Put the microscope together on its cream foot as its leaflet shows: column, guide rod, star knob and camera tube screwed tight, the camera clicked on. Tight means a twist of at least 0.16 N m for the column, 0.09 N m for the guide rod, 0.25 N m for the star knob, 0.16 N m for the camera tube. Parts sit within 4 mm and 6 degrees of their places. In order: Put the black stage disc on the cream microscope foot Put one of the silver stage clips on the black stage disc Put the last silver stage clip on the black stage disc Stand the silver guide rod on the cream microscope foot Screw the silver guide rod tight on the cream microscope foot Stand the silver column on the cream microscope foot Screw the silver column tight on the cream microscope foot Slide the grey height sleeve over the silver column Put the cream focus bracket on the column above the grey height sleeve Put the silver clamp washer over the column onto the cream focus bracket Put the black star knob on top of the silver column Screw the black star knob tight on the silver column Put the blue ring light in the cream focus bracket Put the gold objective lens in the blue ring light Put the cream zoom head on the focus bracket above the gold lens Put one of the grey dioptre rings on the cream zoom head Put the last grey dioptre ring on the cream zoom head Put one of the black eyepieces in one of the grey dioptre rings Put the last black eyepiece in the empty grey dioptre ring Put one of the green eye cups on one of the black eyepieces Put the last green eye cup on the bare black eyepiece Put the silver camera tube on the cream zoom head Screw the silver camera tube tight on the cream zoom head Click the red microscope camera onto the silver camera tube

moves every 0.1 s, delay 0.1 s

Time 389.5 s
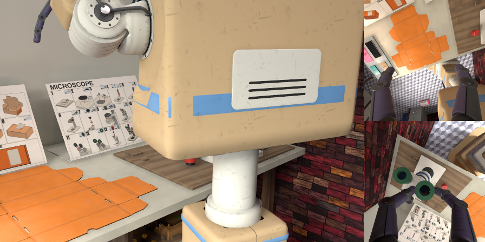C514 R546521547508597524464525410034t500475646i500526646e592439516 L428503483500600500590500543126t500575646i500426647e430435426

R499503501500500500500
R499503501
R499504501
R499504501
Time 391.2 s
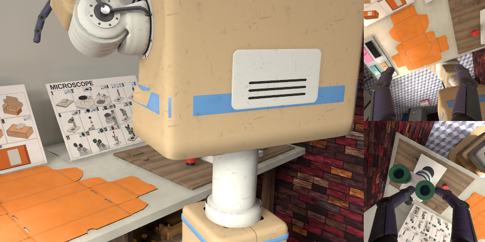C514 R545525549508597524464525410043t500470646i500530646e590441518 L428503483500600500590500543126t500575646i500426647e430435426

Rt500497500
hold
R500498498
R501497498
R503491496
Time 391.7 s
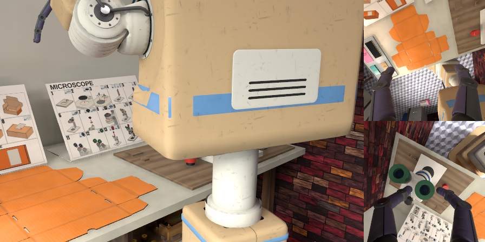C514 R545525549508597524464525410051t500466646i500534646e590441518 L428503483500600500590500543126t500575646i500426647e430435426

R506484494
R507475492
R506470492
R504472494e500489484
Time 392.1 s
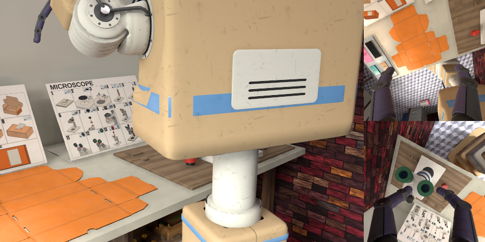C514 R547518547508597524464525410051t500466646i500534646e592439515 L428503483500600500590500543126t500575646i500426647e430435426

R501479497
R501489499
R501495500
hold
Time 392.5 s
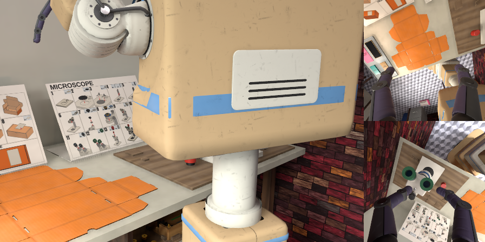C514 R547511546508597524464525410051t500466646i500534646e593435510 L428503483500600500590500543126t500575646i500426647e430435427

R501499499
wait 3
R501499498
hold
hold
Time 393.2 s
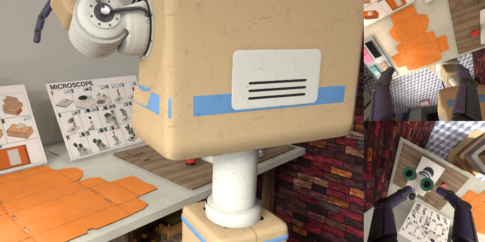C514 R547511546508597524464525410051t500466646i500534646e593435510 L428503483500600500590500543126t500575646i500426647e430435426

hold
B502498504
B507492516
B513483534
B520474550
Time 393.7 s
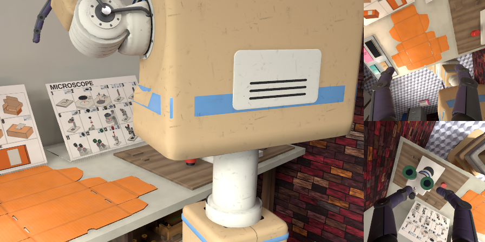C514 R546511547508597524466526410051t500466646i500534646e592435513 L428503482500600500589500545126t500575646i500426647e431435426

B525468562
B528465569
B529465571
R500498498 B526469563
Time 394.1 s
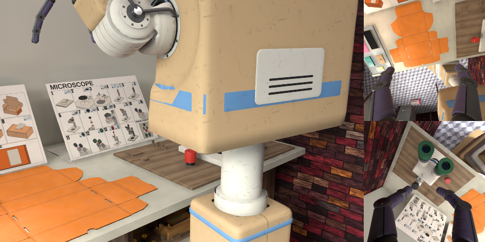C514 R534511563504597525481525405051t500466646i500534646e585435536 L428503479500600500581500559126t500575646i500426647e440435424

B521474552
B514481536
B507490518
hold
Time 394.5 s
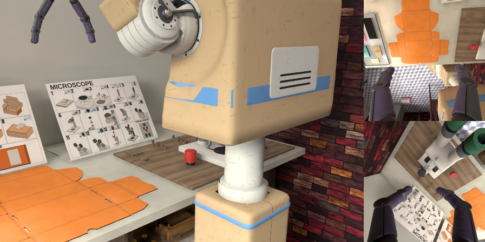C514 R520511574500597525495525403051t500466646i500534646e575435555 L428503476500600500571500570126t500575646i500426647e448435422

hold
hold
hold
hold
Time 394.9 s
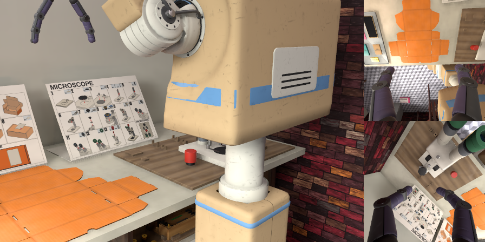C514 R520511574500597525496525403051t500466646i500534646e575435556 L428503475500600500571500571126t500575646i500426647e449435423

hold
hold
hold
hold
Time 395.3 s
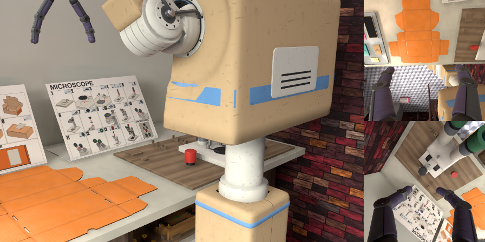C514 R520511575500597525496525403051t500466646i500534646e575435556 L428503475500600500571500571126t500575646i500426647e449435423

hold
R503501502499494499500t500501500i500498500
R505504506497487497500t500507499i500490499
R508508510496478495500t500502500i500497500
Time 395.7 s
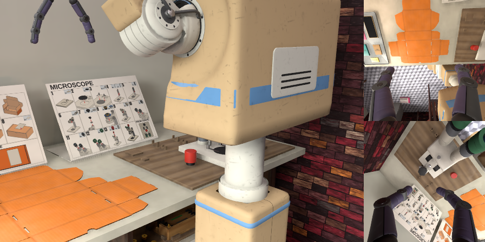C514 R520511575500597524502524403050t500466646i500533646e575435557 L428503475500600500571500571126t500575646i500426647e449435423

R510512514494471494500t500509499i500488498
R510518518494467494500t500500501i500501501
R509525523493465494500
R505533528494466495500i500505501
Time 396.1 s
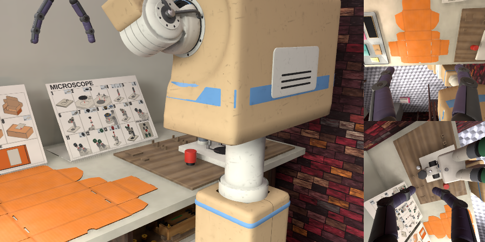C514 R523518581500599516542515410037t500472646i500526646e578438562 L428503475500600500571500571126t500575646i500426647e449435423

R502540531494468496500e493529530
R499544532496472498500e489534532
R497547531496476498500e487538530
R496549528497479499500e486541527
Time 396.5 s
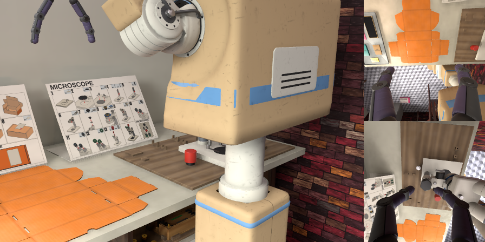C514 R523535594500600507576505435043t500470646i500529647e576449573 L428503475500600500571500571126t500575646i500426647e449435423

R496551524497481500500e486542524
R496552519498484500500e487542520
R494554514499486500500e486544517
R493555508499489501500e486545514
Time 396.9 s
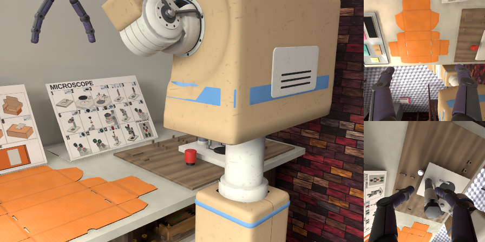C514 R521556603501600502590500456043t500470646i500529647e570465583 L428503475500600500571500571126t500575646i500426647e449435423

R493555503499491501500e488545511
R494554501499493501500
R494551500500494501500
R496540499500496501500e489532501
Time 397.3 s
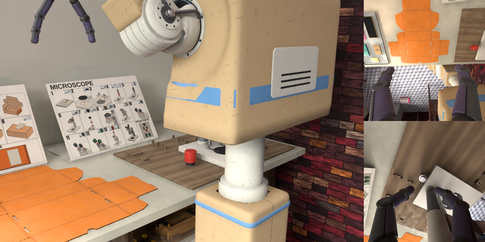C514 R519579606501600500595499468043t500470646i500529647e565483587 L428503476500600500571500571126t500575646i500426647e449435423

R498527498e494526500
R500512499
hold
hold
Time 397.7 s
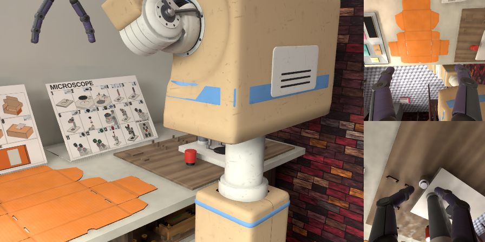C514 R518589606500600500596500471043t500470646i500529647e562492587 L428503475500600500571500571126t500575646i500426647e448435422

hold
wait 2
R500498498
hold
R500498499
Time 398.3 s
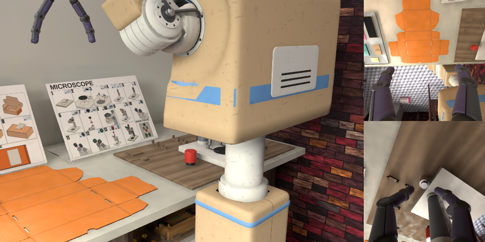C514 R518589605500600500596500470043t500470646i500529647e563492587 L428503475500600500571500571126t500575646i500426647e448435422

hold
hold
R501505498
R501512498501499500500
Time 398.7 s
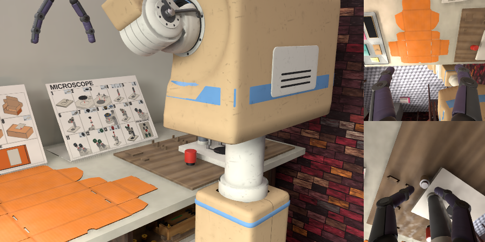C514 R518589606500600500596500470043t500470646i500529647e562492587 L428503475500600500571500571126t500575646i500426647e448435423

R501517498
R501517498
R501516498500500500500
R501513499
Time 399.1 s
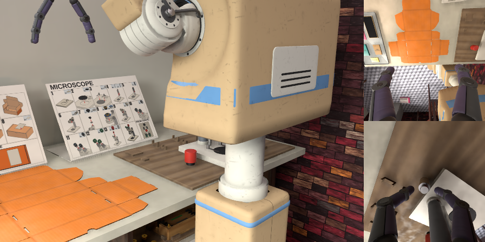C514 R518597605500600500596500471043t500470646i500529647e561496587 L428503475500600500571500571126t500575646i500426647e448435422

R501507499
hold
hold
hold
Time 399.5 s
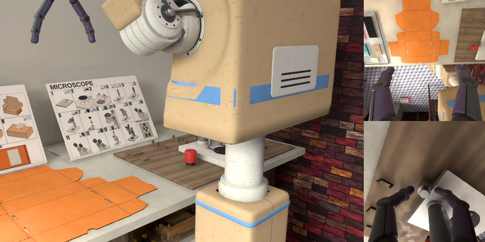C514 R518600605500600500596500471043t500470646i500529647e560499587 L428503475500600500571500571126t500575646i500426647e448435422

Rt500505500i500495500
hold
Rt500505500i500495500
Rt500505500i500495500
Rt500505500i500495500
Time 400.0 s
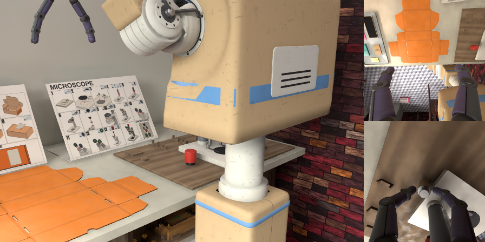C514 R518600605500600500596500471033t500475646i500525647e560499587 L428503475500600500571500571126t500575646i500426647e448435422

Rt500505500i500495500
Rt500506500i500495500
Rt500504499i500496499
Rt500510496i500485494
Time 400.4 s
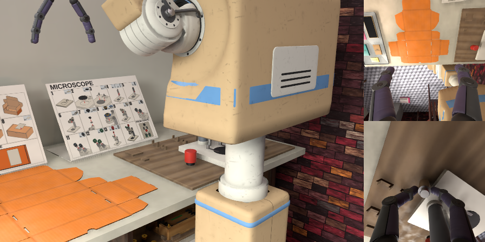C514 R518599605500600500596500471025t500480647i500521647e560499587 L428503475500600500571500571126t500575646i500426647e448435422

Rt500517492i500474488
Rt500519491i500472487
R500498499t500519491i500472487
R501492499t500519492
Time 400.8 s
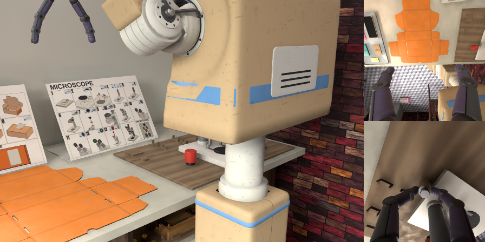C514 R518600605500600500596500471021t500482646i500520646e560499587 L428503475500600500571500571126t500575646i500426647e448435422

R501482499500499500500i500471487
R504471499500495500500
R508462500500489500500
R514454501500482500500
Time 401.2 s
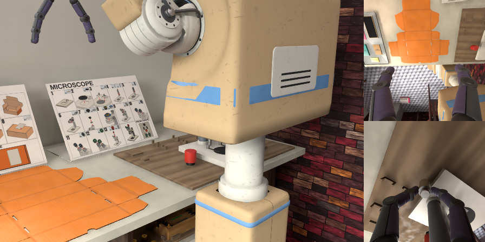C514 R518594605500600500597500474021t500482645i500520646e562495587 L428503475500600500571500571126t500575646i500426647e448435422

R518448501500476500500
R520445501500473499500
R520443502500472499500
R519444501499471499500
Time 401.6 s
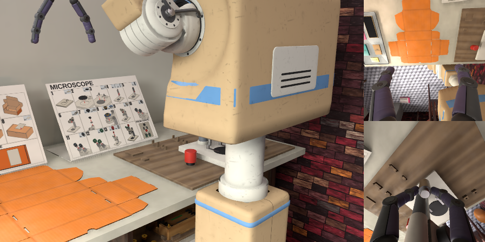C514 R525574606500600501600500504021t500482645i500520646e572481589 L428503475500600500571500571126t500575646i500426647e448435422

R517443500499469499500e515463489
R512444496499467499500
R503446490500464499500
R496451482500462499500
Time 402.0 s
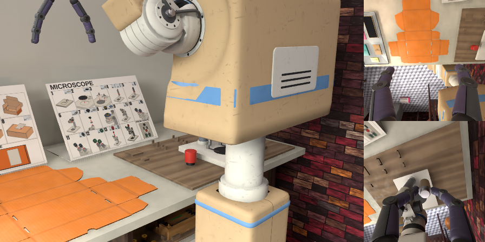C514 R531552606500600501589500545021t500482645i500520646e580467585 L429503476500600500571500571126t500575646i500426647e449435423

R492457475500461499500
R495462467500462499500e498471481
R502468458499464499500e507471480
R510473451499466499500e516475482
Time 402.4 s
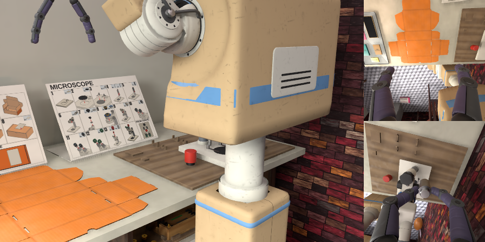C514 R529535597500600501554499584021t500482645i500520646e580455578 L428503476500600500571500571126t500575646i500426647e449435423

R515477449499468500500e520482485
R516481453499472500500
R513486462499478499500
R509495473499484499500
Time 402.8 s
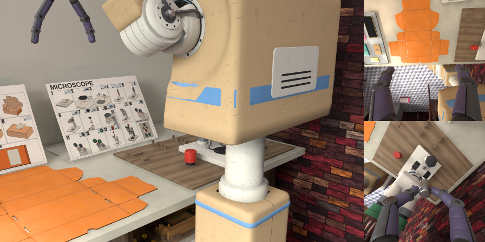C514 R534525578499600502511499599021t500482645i500520646e589446572 L428503475500600500571500571126t500575646i500426647e449435423

R505505482499490500500
R503509490499495500500
hold
R501500498499500500500
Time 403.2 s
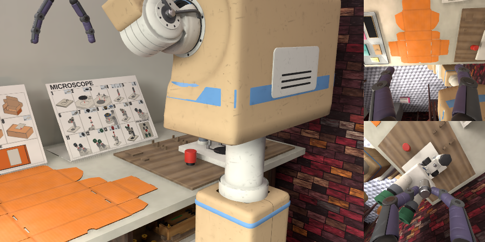C514 R537526570500600501495499600021t500482645i500520646e592446571 L428503475500600500571500571126t500575646i500426647e449435423

hold
R500499499
R500500499
R500502499
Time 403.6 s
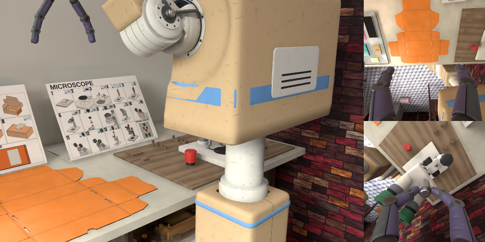C514 R537527570500600500495500600021t500482645i500520646e592447572 L428503475500600500571500571126t500575646i500426647e449435423

R501503498
R501503498
R501503498
R501504499
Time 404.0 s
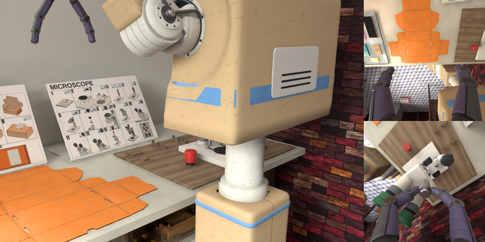C514 R537528570500600500495500600021t500482645i500520646e591447572 L428503475500600500571500571126t500575646i500426647e449435423

R500504499
R500504499
R501503498
R501503498
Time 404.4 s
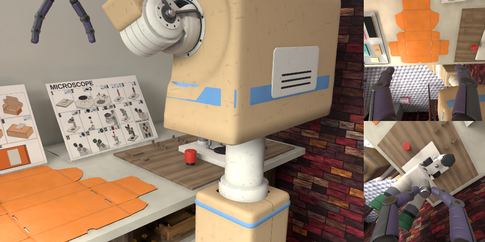C514 R537530570500600500495500600021t500482645i500520646e591448573 L428503475500600500571500571126t500575646i500426647e449435423

R501502499
hold
hold
R500500499500516500500t500522490i500467483
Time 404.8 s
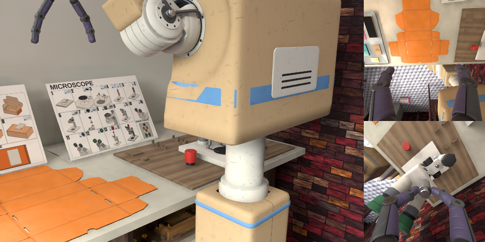C514 R537531570500600500495500600021t500482646i500520646e591449574 L428503475500600500571500571126t500575646i500426647e449435423

R500500499500533500500t500526487i500461478
R500500499500547501500t500527486i500460477e498502501
R501500499500554501500
R501500499500559501500
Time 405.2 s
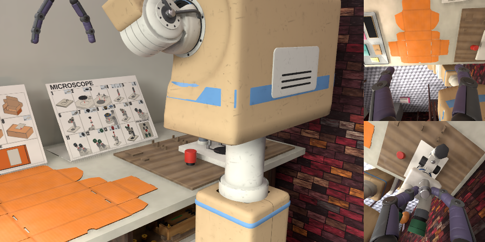C514 R537531570500600501541500591021t500482645i500519646e591449574 L428503475500600500571500571126t500575646i500426647e449435423

R501500499500559500500
R501500499500560500500e497501502
R501500499500560500500
R501500498500560501500
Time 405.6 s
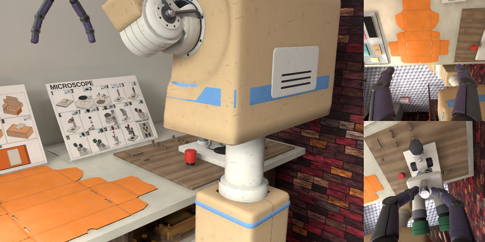C514 R537531570500600501595500532021t500482645i500519646e591450575 L428503475500600500571500571126t500575646i500426647e449435423

R501500498500558501500
R501500498500558501500e498502501
R501500498499559500500e498497497
R501500498499559500500e499495496
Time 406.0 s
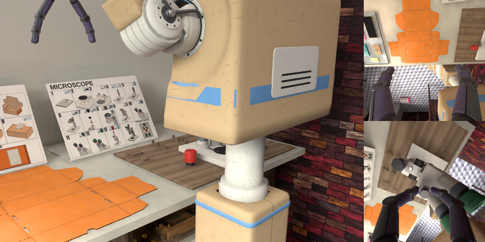C514 R537531570500600501588501452020t500482645i500519645e590451576 L428503476500600500571500571126t500575646i500426647e449435423

R500499498500558501500
R500500498500559501500
R500500498500559501500e497502502
R501500498500560500500
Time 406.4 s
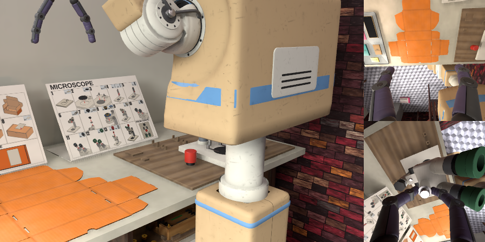C514 R537531570499600501524501403020t500482645i500519645e591450575 L429503475500600500571500571126t500575646i500426647e449435423

R500499498500558500500
R500499498499558501500
R500499498500559501500e499498498
R500500498500558500500e498493494
